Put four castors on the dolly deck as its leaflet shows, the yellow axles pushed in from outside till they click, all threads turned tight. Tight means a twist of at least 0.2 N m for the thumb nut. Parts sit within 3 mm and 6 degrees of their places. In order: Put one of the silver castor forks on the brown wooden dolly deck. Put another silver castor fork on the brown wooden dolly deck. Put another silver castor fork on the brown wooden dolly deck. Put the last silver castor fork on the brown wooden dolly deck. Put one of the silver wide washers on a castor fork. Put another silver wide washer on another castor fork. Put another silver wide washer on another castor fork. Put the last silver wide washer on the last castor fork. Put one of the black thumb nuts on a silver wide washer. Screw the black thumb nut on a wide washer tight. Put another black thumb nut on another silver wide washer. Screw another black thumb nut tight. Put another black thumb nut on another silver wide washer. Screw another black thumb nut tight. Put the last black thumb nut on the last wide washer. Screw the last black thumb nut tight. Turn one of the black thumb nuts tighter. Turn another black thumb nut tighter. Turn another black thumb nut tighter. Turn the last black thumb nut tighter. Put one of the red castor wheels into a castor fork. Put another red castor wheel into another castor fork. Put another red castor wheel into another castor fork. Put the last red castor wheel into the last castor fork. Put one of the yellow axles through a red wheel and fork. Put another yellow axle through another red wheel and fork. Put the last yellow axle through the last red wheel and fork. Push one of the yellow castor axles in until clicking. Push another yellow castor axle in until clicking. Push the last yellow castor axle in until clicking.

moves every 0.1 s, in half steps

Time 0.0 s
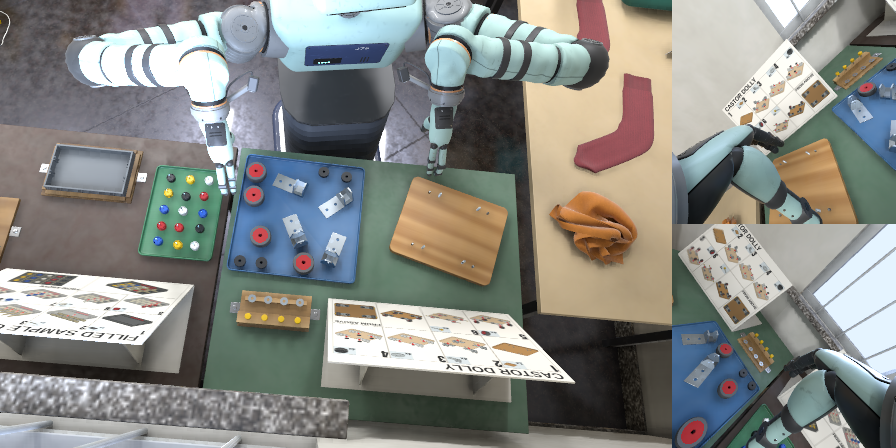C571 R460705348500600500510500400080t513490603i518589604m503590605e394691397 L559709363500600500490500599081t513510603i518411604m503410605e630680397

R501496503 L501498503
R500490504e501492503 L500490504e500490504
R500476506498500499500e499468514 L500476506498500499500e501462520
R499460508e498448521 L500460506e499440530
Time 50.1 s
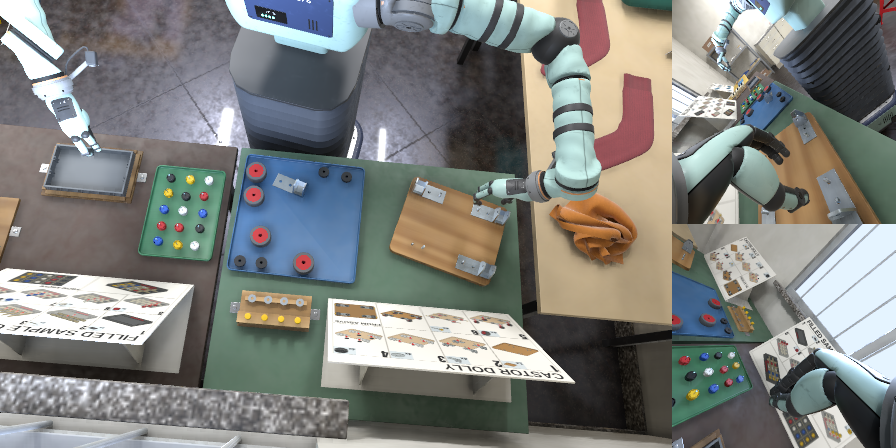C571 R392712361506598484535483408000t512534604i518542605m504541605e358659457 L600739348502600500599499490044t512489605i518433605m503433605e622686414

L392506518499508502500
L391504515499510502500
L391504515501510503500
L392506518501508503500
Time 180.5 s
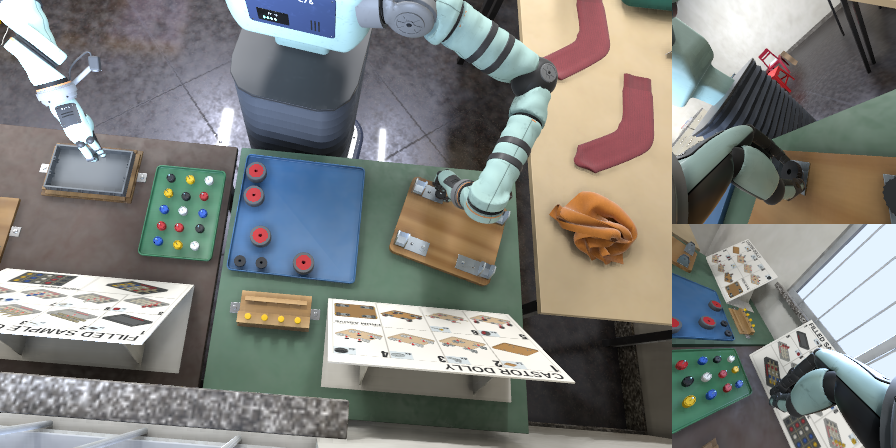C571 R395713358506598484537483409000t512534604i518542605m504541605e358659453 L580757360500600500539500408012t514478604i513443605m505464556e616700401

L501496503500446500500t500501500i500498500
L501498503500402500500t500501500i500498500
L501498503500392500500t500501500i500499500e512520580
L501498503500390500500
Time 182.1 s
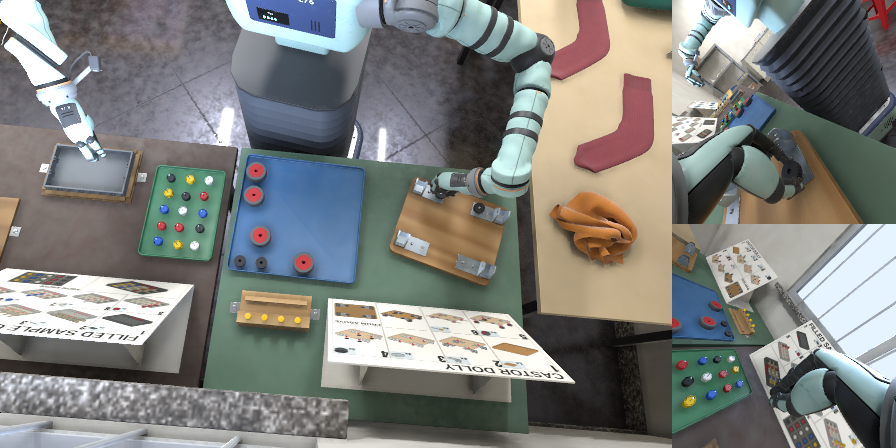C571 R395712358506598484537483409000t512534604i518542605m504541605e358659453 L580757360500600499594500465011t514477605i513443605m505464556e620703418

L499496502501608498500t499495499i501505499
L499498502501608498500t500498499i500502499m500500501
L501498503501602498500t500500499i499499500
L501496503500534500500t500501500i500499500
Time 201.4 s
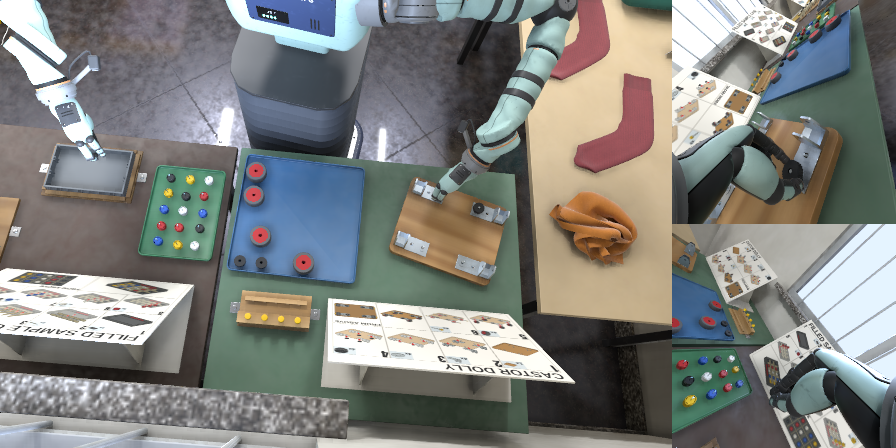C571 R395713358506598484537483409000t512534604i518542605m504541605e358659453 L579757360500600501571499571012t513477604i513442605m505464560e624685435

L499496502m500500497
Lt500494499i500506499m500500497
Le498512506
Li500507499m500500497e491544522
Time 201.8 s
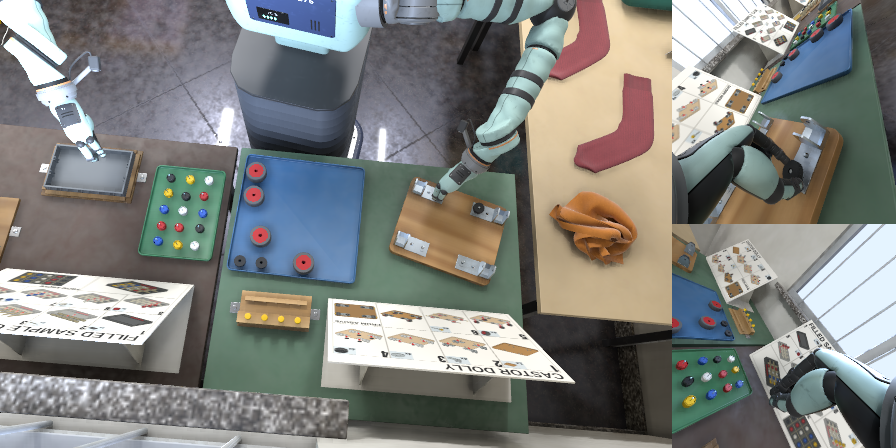C571 R395713358506598484537483409000t512534604i518542605m504541605e358659453 L579757360500600500571500571011t513476604i513442605m505464557e624686436

Lt501494499e480580535
Le469596535
Le460598530
Le453596520
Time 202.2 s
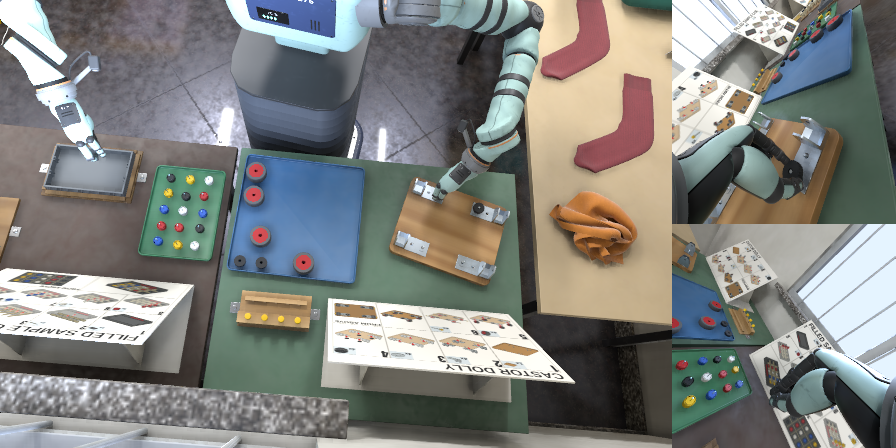C571 R395712358506598484537483409000t512534604i518542605m504541605e358659453 L579757360500600500571500571011t513476604i512442606m506464555e618705444

Le447594514
Lt501495498m500499499e440590504
Lt501496499i501506499m500499500e449570497
hold
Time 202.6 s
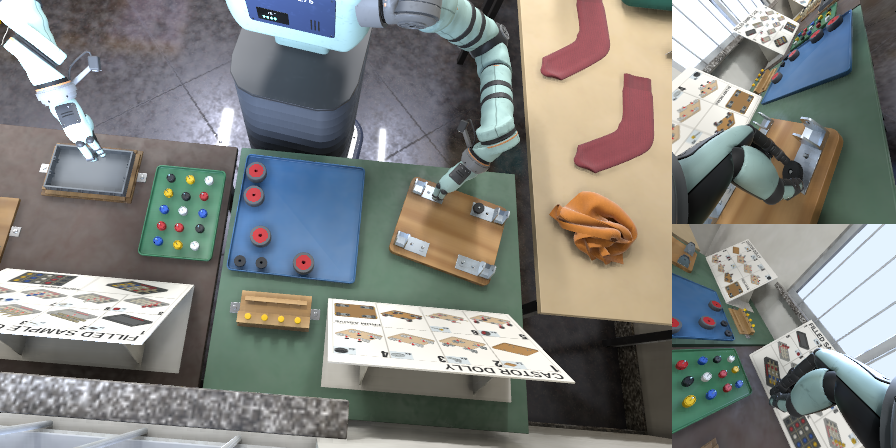C571 R395713358506598484537483409000t512534604i518542605m504541605e358659453 L579757360500600500571500571012t513477604i513443606m506463554e606724445

Lt501495499i501506498
Lt501494499i501507498
Lt501492498i501508498
hold
L499498502
L500500500500502500500
L500500500500536500500
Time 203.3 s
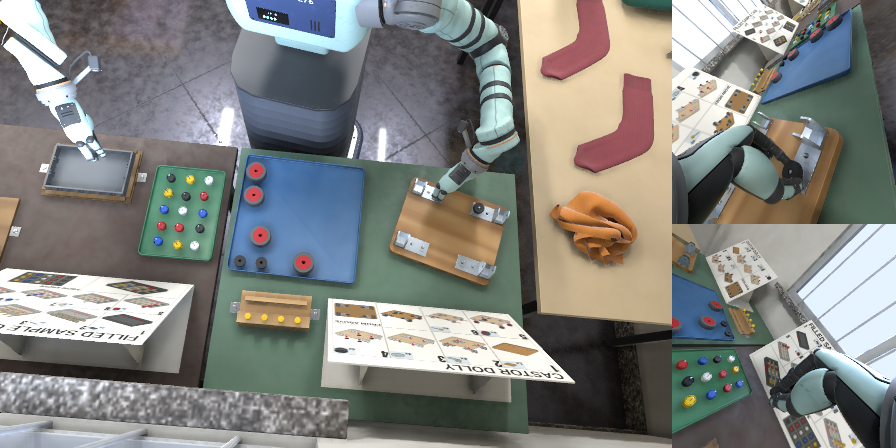C571 R395712358506598484537483409000t512534604i518542605m504541605e358659453 L579758359500600500571500570011t513477604i513443605m505463555e605725445

L499500502500580500500e533474442
L500500500499602502500
L500498500499608502500e533464410
L499498502500610500500
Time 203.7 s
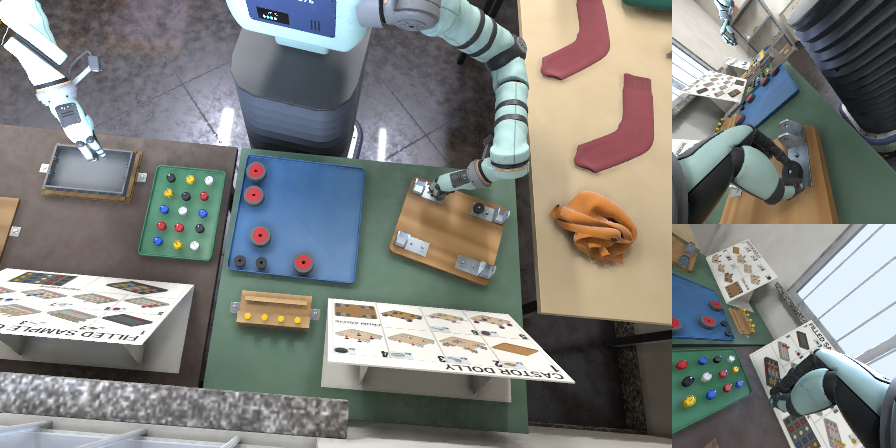C571 R395713358506598484537483409000t512534604i518542605m504541605e358659453 L579758359500600500600500507012t514477604i513444605m506463555e613718430

L499498502500608500500
L499498502501608498500e509464407
L499498502501608498500t500494499i501506499m500500499
L499498502500608500500t499497500i500502500
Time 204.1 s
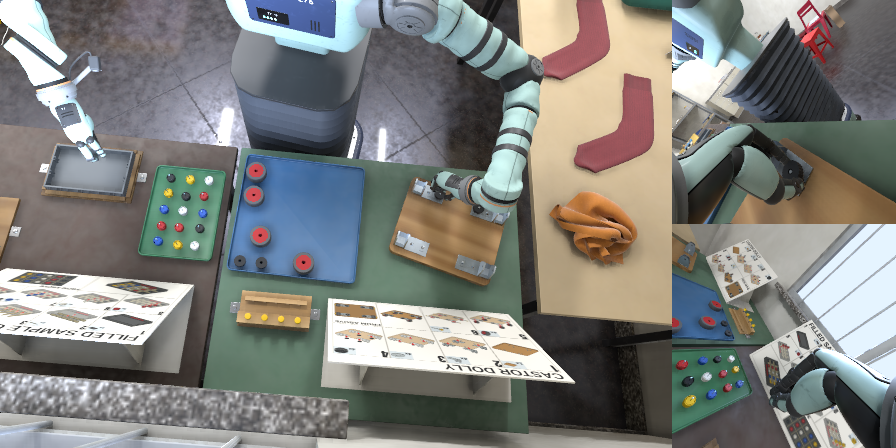C571 R395713358506598484537483409000t512534604i518542605m504541605e358659453 L579758359500600499572500430012t514477604i513444605m506463555e615709409

L499498502500602500500t499500500i500499500m500500501e498450424
L501498503503532499500t500501500i500499500m500500501
L501498503503444499500t500502500i500498500
L500498504500402500500t500502500i500498500
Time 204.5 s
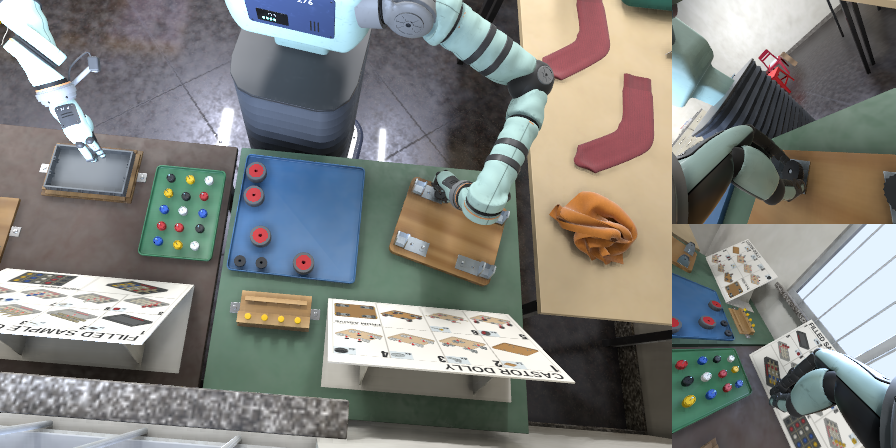C571 R395713358507598484537483409000t512534604i518542605m504541605e358659453 L579758359500600501555501417015t514479605i513442605m506463555e616703404

L500496504498392499500
L501498503498390499500
L502498501500390500500e500526592
L500498500500390500500t499501500m500501503
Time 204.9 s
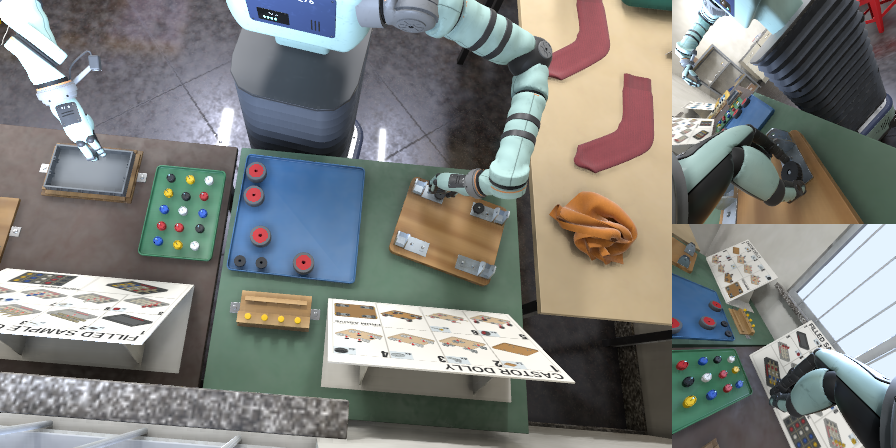C571 R395712358506598484537483409000t512534604i518542605m504541605e358659454 L579758360501600501599500484017t514480605i513440605m506463555e619706422

L499498502498390499500t499497500i500502500m500501507
L501496503497390501500i500503499e480526595
L501496503497396501500t500493499i501507499m500500502
L502496501497466501500t500498500i500503500m500499502
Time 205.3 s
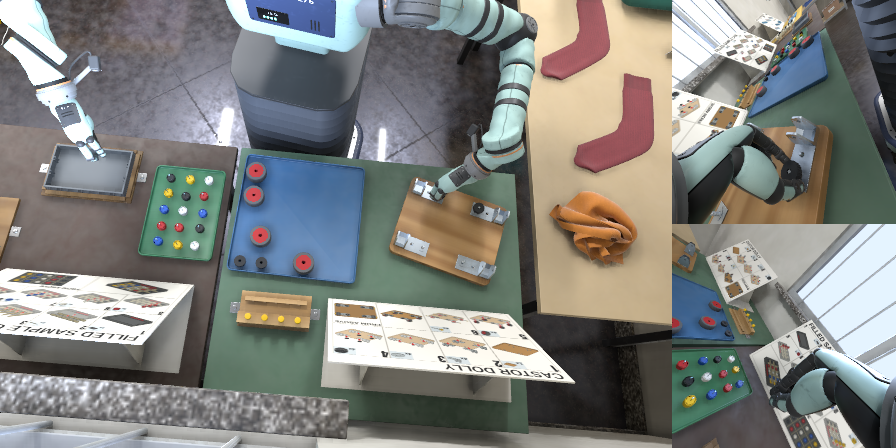C571 R395713358506598484537483409000t512534604i518542605m504541605e358659453 L579758360500600501579499561012t513478605i513442605m506464561e616711442

L500496500497552501500t500496499i500503500m500500501e511492461
L500498500500596500500t501494498i501507498m500500498
L500498500500608500500i501506498e517478408
L500496500500608500500t499492498i501507498
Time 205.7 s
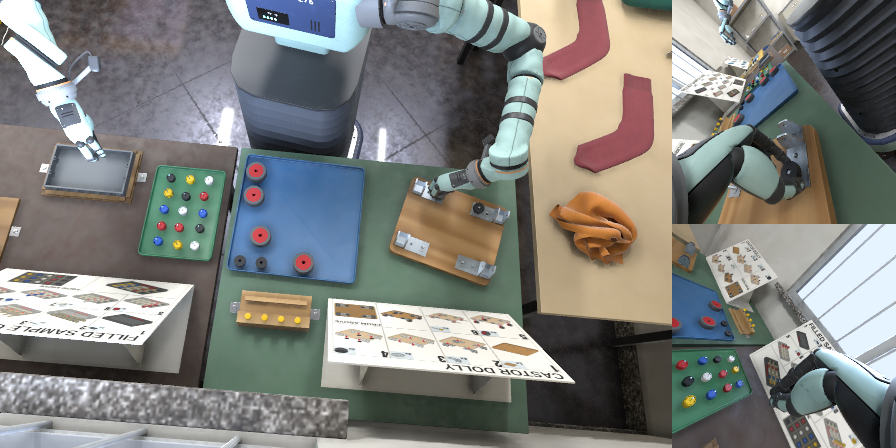C571 R395713358506598484537483409000t512534604i518542605m504541605e358659453 L579758360500600500600500506011t515477604i513444605m506464560e619707428

L500494500500608500500t498493499m500500497
L500494500500610500500t497493499e495480403
L500494500500608500500t497494499i500505499
L499496502500608500500t499497499i500502499m500500501
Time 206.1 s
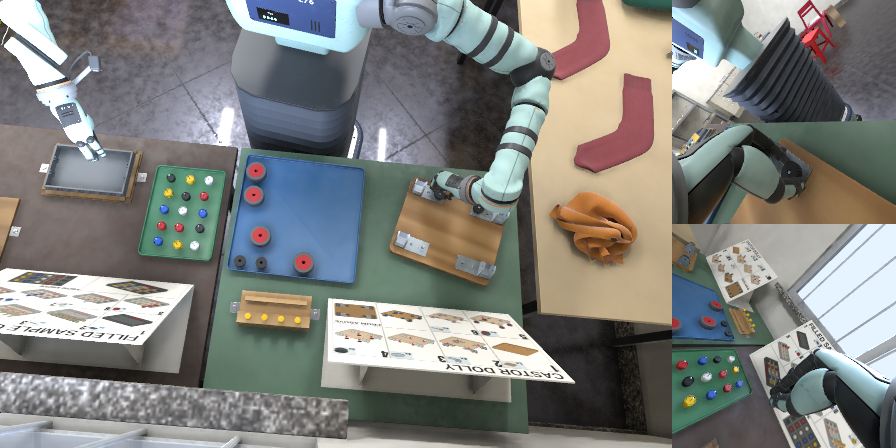C571 R395712358506598484537483409000t512534604i518542605m504541605e358659453 L579758360500600499572500431011t515477605i513444605m506464557e618703408

L499496502501602498500t500501500i501500500m500500502
L497494501501534498500i500499500
L499496502501448498500t500502500i500498500e506510528
L500498504500402500500
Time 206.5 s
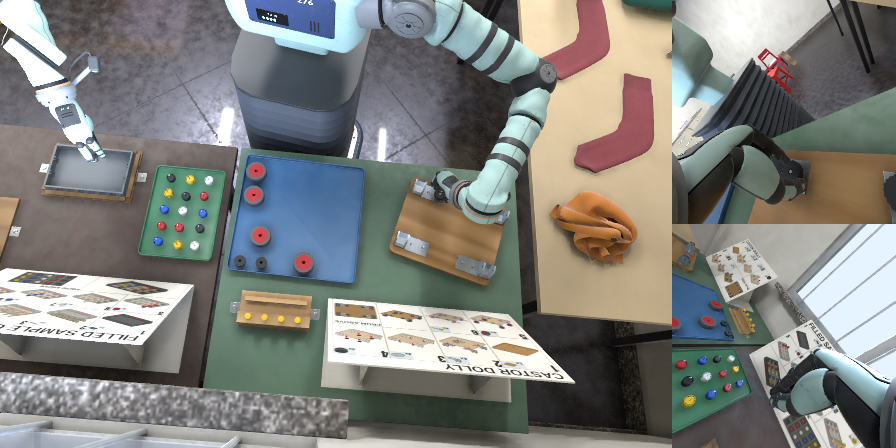C571 R395713358507598484537483409000t512534604i518542605m504541605e358659454 L579758359500600500555500417014t515479605i513442605m506464559e617701404

L501498503500392500500
L502498501500392500500i500501500e508522585
L499498502500392500500t499501500i500500501m500500501
L499498502500392500500i500500501
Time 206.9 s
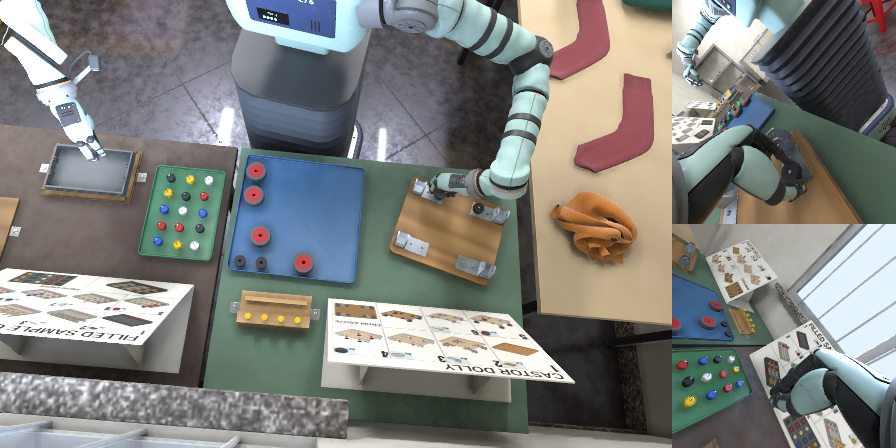C571 R395712358506598484537483409000t512534604i518542605m504541605e358659454 L579758359500600501599500485015t515480605i513442605m506464559e619705422

L499498502498392499500t498498500m500500503e488526596
L501498503498392499500t498498500i500502500
L501496503497398501500t499494499i501506499m500500501e477522581
L499496502497466501500t500493498i501509498m500500497
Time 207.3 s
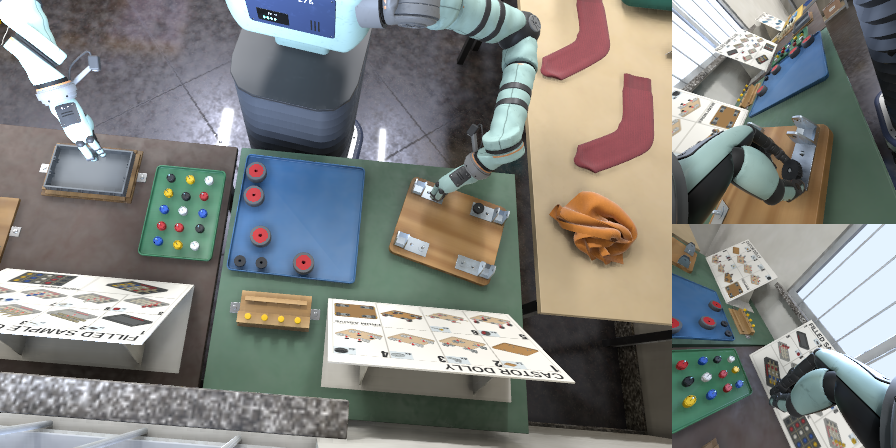C571 R395712358506598484537483409000t512534604i518542605m504541605e358659453 L579758359500600501579499561013t513478604i513441606m506464562e616709442

L497498501498554499500t500493499
L500500500500598500500e519480419
L500498500499608502500m500500497
L499496502500610500500
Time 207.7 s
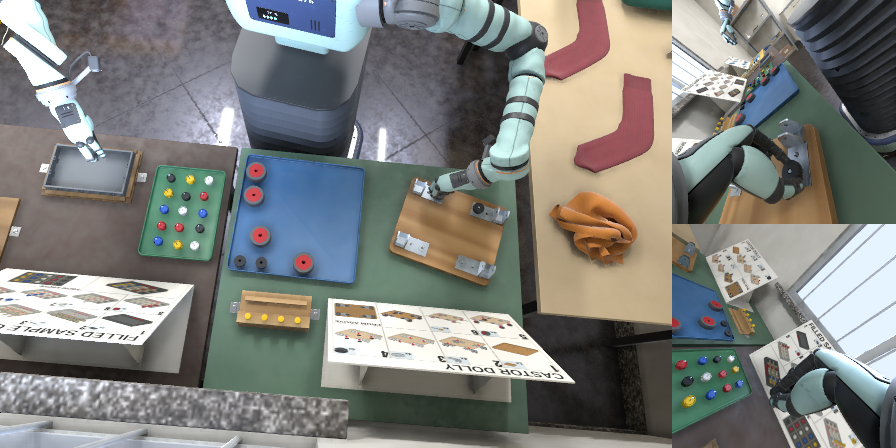C571 R395713358506598484537483409000t512534604i518542605m504541605e358659453 L579758359500600500600500507011t513477605i513443605m506464558e619706428

L499496504500610500500t500494498m500500497
L499498502500608500500e492486405
L499498502501608498500t500495499i501505499
L501496503501608498500t500498500i500502500
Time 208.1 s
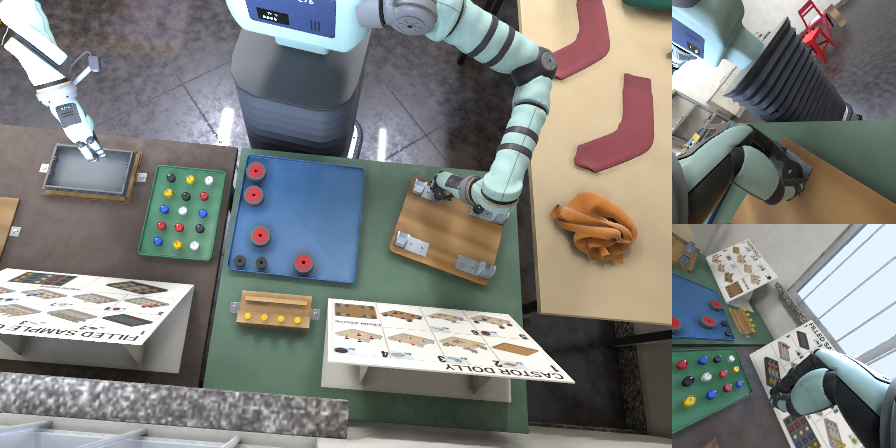C571 R395713358506598484537483409000t512534604i518542605m504541605e358659453 L579758359500600500572500431012t514478604i513444605m506464555e618702408

L501496503501602498500t500500501i500499500m500500501
L501496503500534500500t500501500i500499500e492502477
L499498502500446500500t499502500i500498500
L500498504500402500500t499502500i500498500
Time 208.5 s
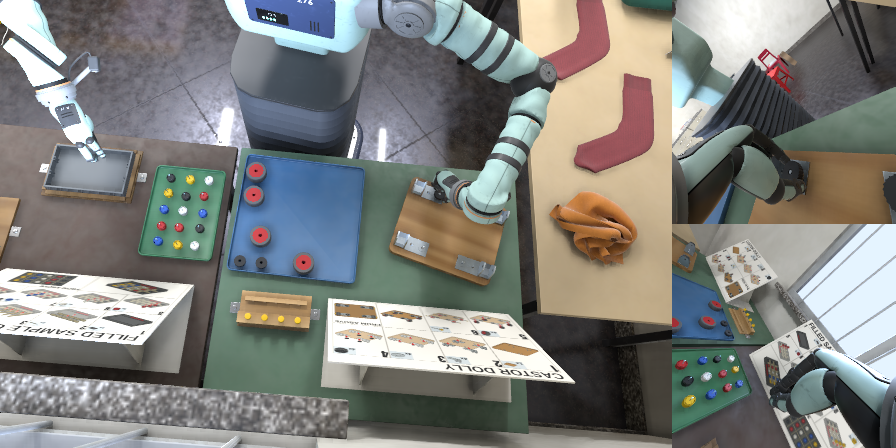C571 R395713358507598484537483409000t512534604i518542605m504541605e358658454 L579758359500600500555500416014t513479605i513442605m506464556e617701404

L501498503500392500500t500502500e514514574
L499498502500390500500
L499498502500390500500m500500503e504522594
L502498501500390500500t500501500m500500504
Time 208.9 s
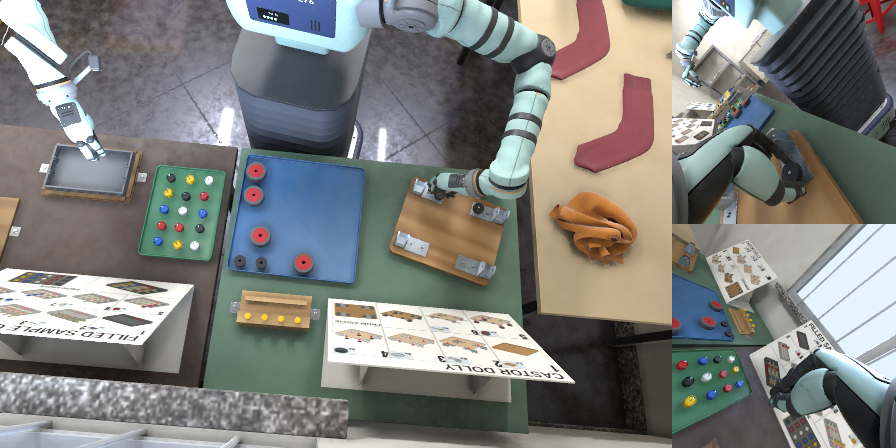C571 R395712358506598484537483409000t512534604i518542605m504541605e358659454 L579758360500600500599500484017t513481605i513440606m506464557e620704422

L502496501500390500500t499497500i500503500m499500506
L501496503498390499500t499496499e485518593
L499496502498394499500t500492498i501507498m500499500
L500496500497428501500t501492498i501508498m500500497
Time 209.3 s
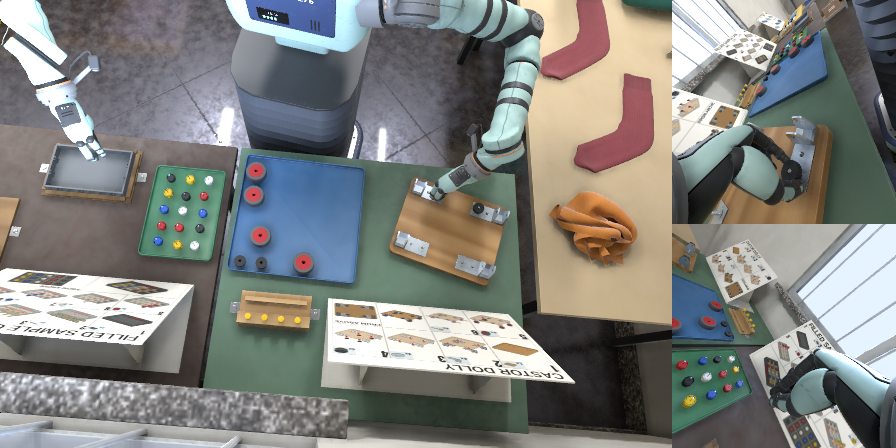C571 R395712358506598484537483409000t512534604i518542605m504541605e358659453 L579758360501600501579499562012t513477604i513442605m505464562e618707441

L500496500497472501500
L500496500497494501500m500500497
Lm500500497
Lt501494499i500505499
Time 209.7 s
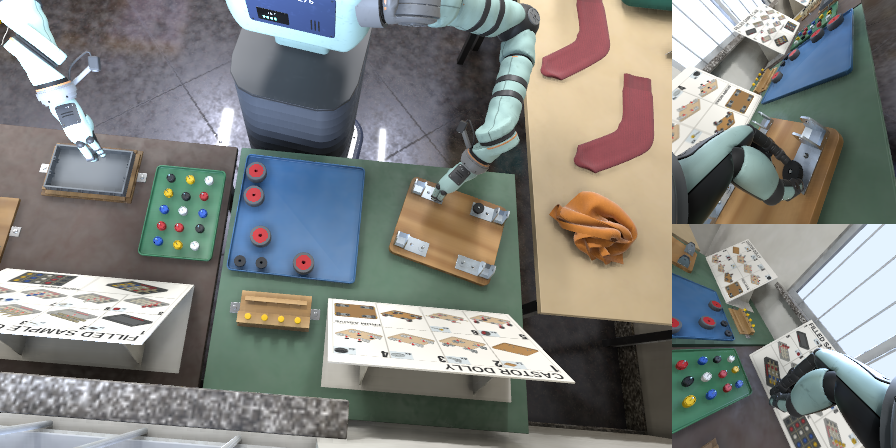C571 R395713358506598484537483409000t512534604i518542605m504541605e358659453 L579758359500600500571500571011t513477604i513443605m505463558e617708444

L499498502m500500497
L499498502500502500500
L500498500500536500500e507498472
L500500500500582500500
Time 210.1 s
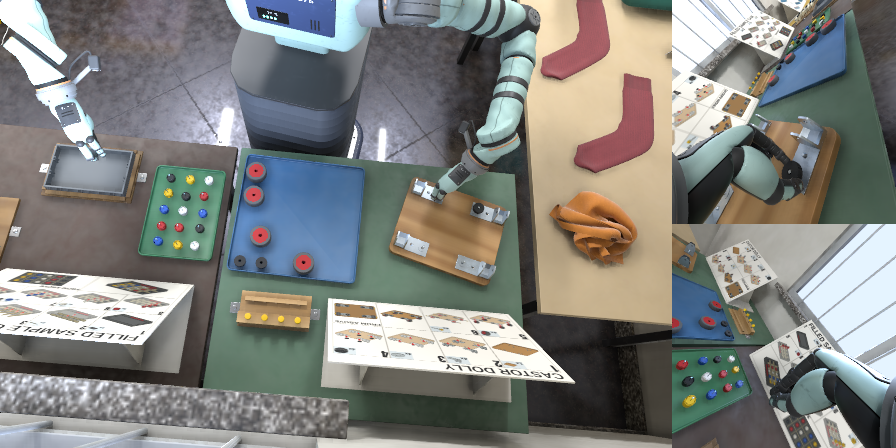C571 R395712358506598484537483409000t512534604i518542605m504541605e358659453 L579758359500600500578500562011t513477604i513443605m505463555e617708442

L500498500500604500500e518484417
L500498500500608500500
L499498502500610500500
L499496502502610501500
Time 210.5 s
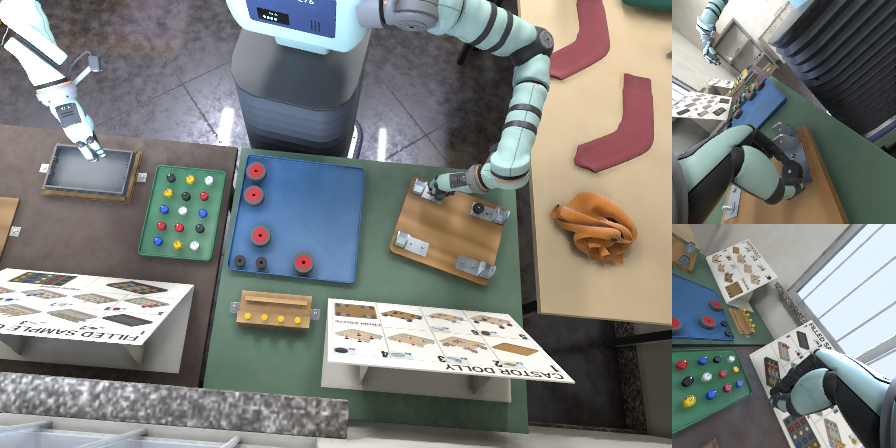C571 R395712358506598484537483409000t512534604i518542605m504541605e358659453 L579758359500600499599500486011t514477604i513443605m505464555e620703422

L499496502502608501500
L499498502500608500500t499495499i501504499m500499499e483494412
L499496502500610500500t499498500i500502500m500499500
L499496502501604498500t500501500i500499500m500501500
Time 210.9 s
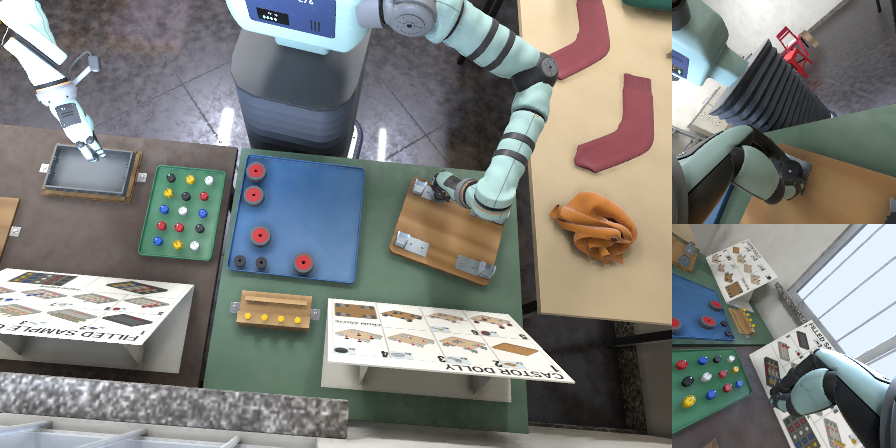C571 R395712358506598484537483409000t512534604i518542605m504541605e358659453 L579758359499600500556500417012t514478604i513443605m505463554e617700403

L501498503501534498500t500501500i500499500m500501501
L499498502500446500500t500502500i500498500e507508531
L500498504500402500500
L502498505500394500500
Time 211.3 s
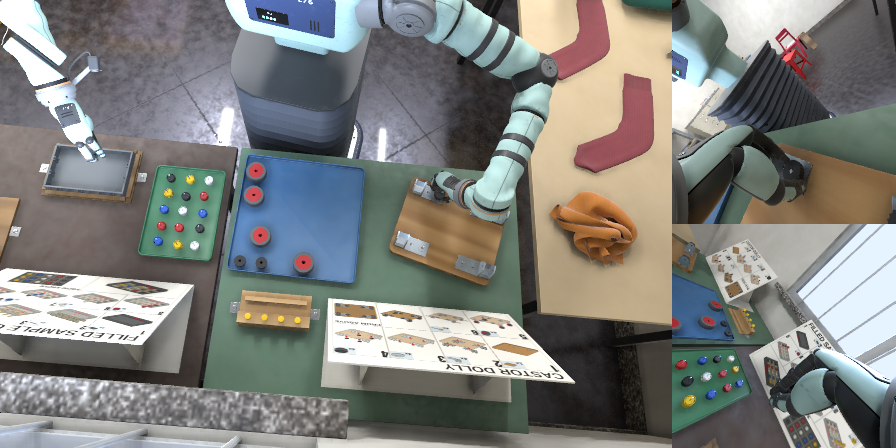C571 R395712358506598484537483409000t512534604i518542605m504541605e358658454 L579758359500600500571500430015t514480605i513441605m505464555e618701407

L501498503500392500500e512516584
L500498500500392500500t500501500
L500498500500392500500t499501500m500500503
L501496503498390499500t498498500i500501500m500500507e492520598
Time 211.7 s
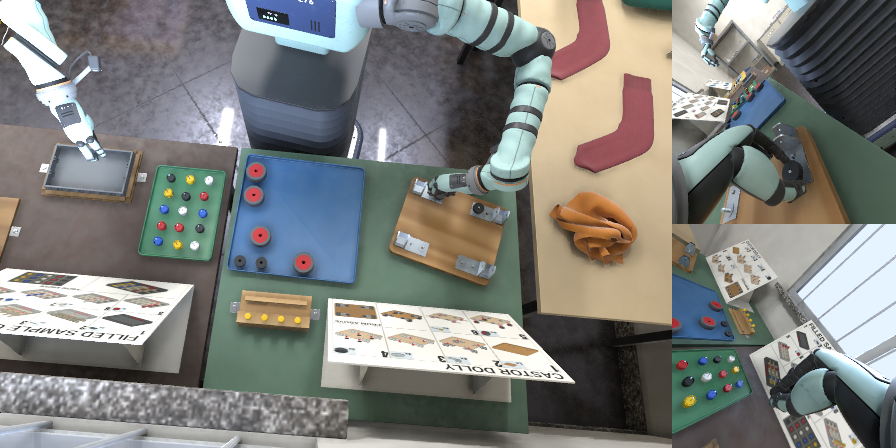C571 R395712358506598484537483409000t512534604i518542605m504541605e358659453 L579758359500600501600500505016t514480605i513441605m505464556e620703426

L501496503498390499500
L499498502497398501500t500494499i501505499m500499503
L499498502497468501500t500497500i500503500m500499502
L499496502499554502500m500500501e508494462
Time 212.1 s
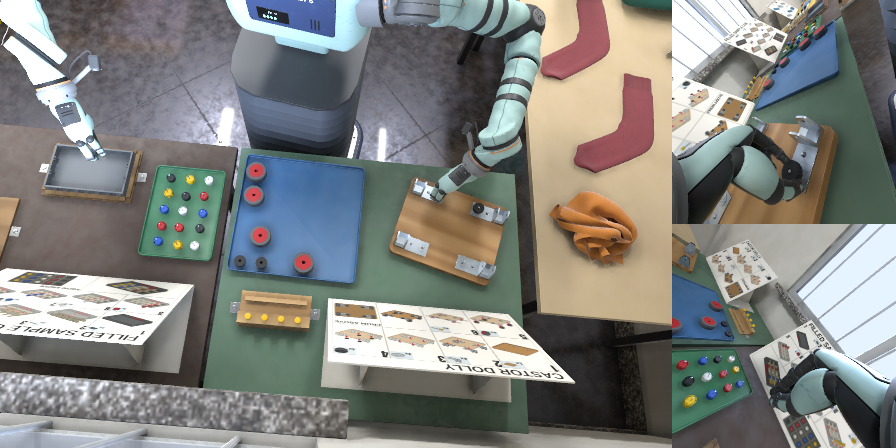C571 R395712358506598484537483409000t512534604i518542605m504541605e358659453 L579758359500600500580500560012t513478604i513442605m505463561e619705440

L500498500500596500500t501494499i501506499m500500498
L498498499500608500500t500494498
L499498502500610500500t499492498i501507498m500500497
L499496502500610500500m500500497e496488402
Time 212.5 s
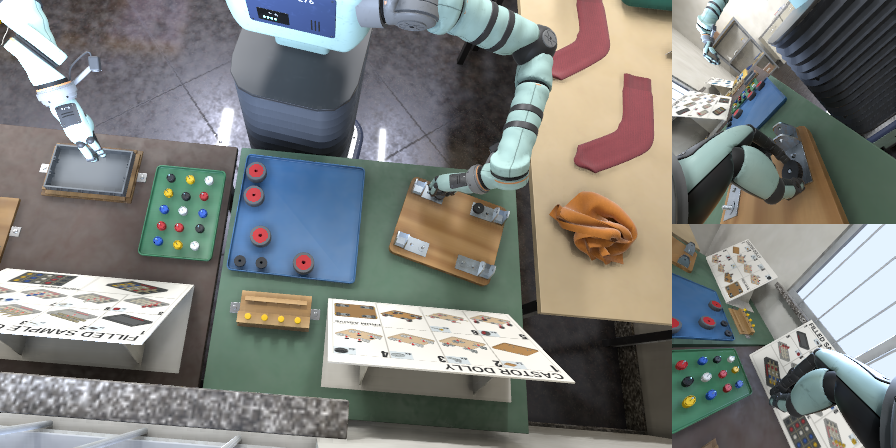C571 R395712358506598484537483409000t512534604i518542605m504541605e358659453 L579758359500600500599500486012t514477604i513443605m505463560e621702422

L499496502500610500500
L499496502500610500500t499494499i501505499m500500498
L499496502500610500500t499497500i500502500m500500501
L499496502501604498500t500500499i500499500
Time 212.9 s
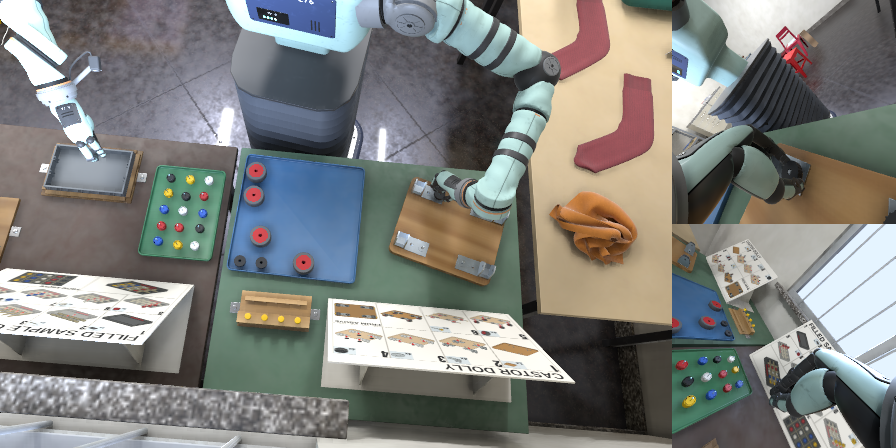C571 R395712358506598484537483409000t512534604i518542605m504541605e358659453 L579758359499600500556500417012t514478605i513443605m505463557e617699403

L499496502501534498500t500501500i500499500e491502475
L499496502501446498500t500502500i500498500
L500496504500404500500
L501498503500394500500e516512575
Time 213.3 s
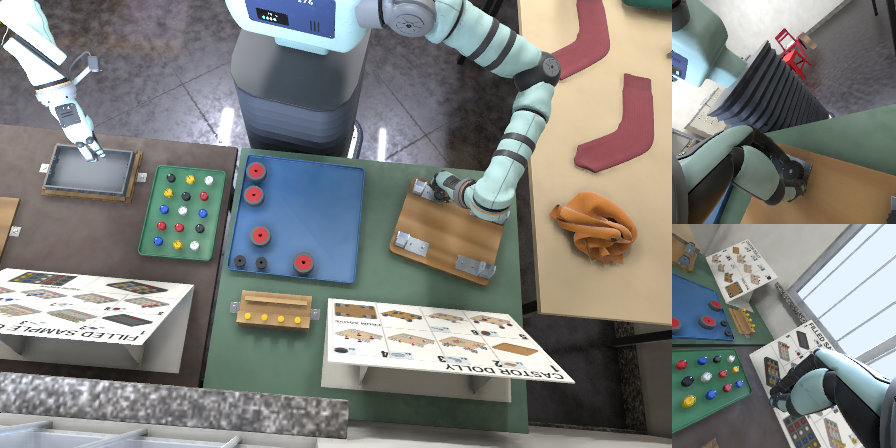C571 R395713358506598484537483409000t512534604i518542605m504541605e358658454 L579758359500600500571500429015t514480605i513441605m505463559e619699406

L501498503500392500500i500501500
L501498503500390500500t500501500i500501500
L499498502500390500500t499501500i500499500m500500502
L499498502498392499500t499497500i500501500m500500504e494520597
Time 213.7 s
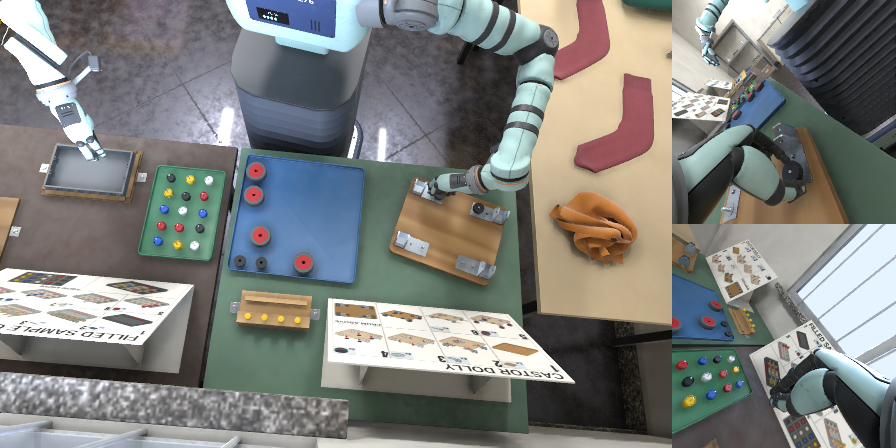C571 R395713358506598484537483409000t512534604i518542605m504541605e358659453 L579758359500600501600500505016t514480605i513441605m505464559e621701426

L499498502498392499500t499497500
L499498502497398501500t500494499i501506499m500500501
L499496502497466501500t500499500i500503500m500500501
L499498502499552502500t500497499e506496464
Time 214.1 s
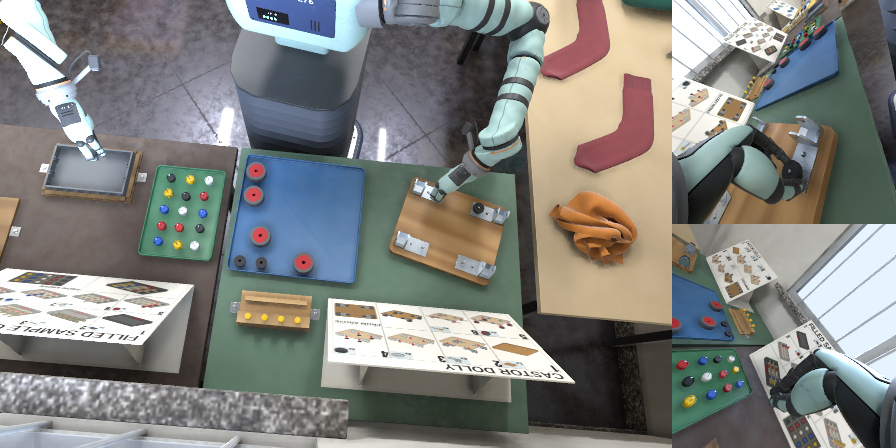C571 R395712358506598484537483409000t512534604i518542605m504541605e358659453 L579758359500600500580500560012t513478605i513442605m505464562e620703440

L500498500500596500500t500493499i500506499m500500498
L500498500500606500500t500493498
L499496502499608502500t499492498i501507498m500500497
L497496501500608500500t499494499i501506499e495492403
